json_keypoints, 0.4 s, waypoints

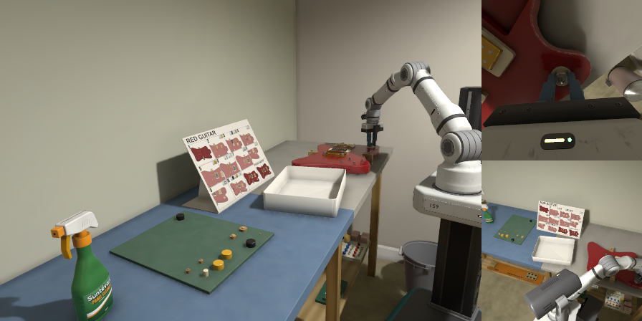R -340 -513 62, 0 0 -100, -89 45 0, 22. Base. Camera 1425 274 501, -66 -70 -26, -71 70 -5
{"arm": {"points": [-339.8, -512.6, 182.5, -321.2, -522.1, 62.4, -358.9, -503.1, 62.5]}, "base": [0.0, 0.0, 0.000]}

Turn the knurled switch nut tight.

{"arm": {"points": [-339.5, -513.4, 182.2, -314.0, -526.1, 62.2, -365.3, -500.6, 62.3]}, "base": [0.2, 0.0, 0.000]}
